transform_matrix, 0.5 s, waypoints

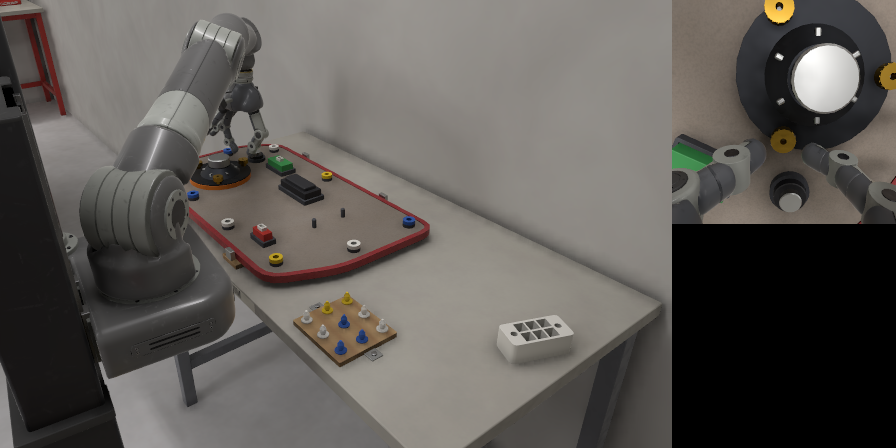R 453 626 954, -9 -1 -100, -53 85 4, 30, tips 0 -28 176, 30 123 159, 0 26 178, -30 124 158. Base. Camera -52 -757 1516, 43 76 -48, 86 -50 -2
matrix: -0.845 -0.528 -0.089 0.453 -0.529 0.849 -0.008 0.626 0.079 0.040 -0.996 0.954; gripper: 0.030; thumb: 0.000 -0.028 0.176; index: 0.030 0.123 0.159; middle: 0.000 0.026 0.178; ring: -0.030 0.124 0.158
base: 0.000 0.000 0.000

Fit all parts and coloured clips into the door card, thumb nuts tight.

matrix: -0.845 -0.527 -0.088 0.453 -0.529 0.849 -0.008 0.626 0.079 0.040 -0.996 0.927; index: 0.030 0.125 0.156; middle: 0.000 0.025 0.178; ring: -0.030 0.125 0.157
